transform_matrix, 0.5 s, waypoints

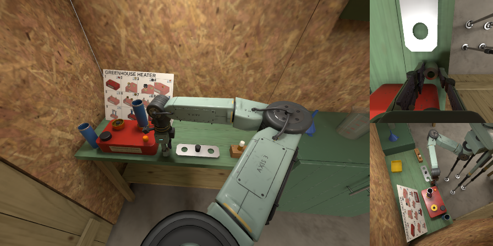R 607 129 835, 0 0 -100, -100 0 0, 32. Base. Head 5 43. Camera 239 7 1353, 73 6 -68, 9 -100 0
matrix: 0.004 -1.000 0.002 0.607 -1.000 -0.004 0.002 0.129 -0.002 -0.002 -1.000 0.835; gripper: 0.032
base: 0.000 0.000 0.000
head: 0.087 0.744

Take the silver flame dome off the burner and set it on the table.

matrix: 0.005 -1.000 0.003 0.607 -1.000 -0.005 0.001 0.129 -0.001 -0.003 -1.000 0.835; gripper: 0.047
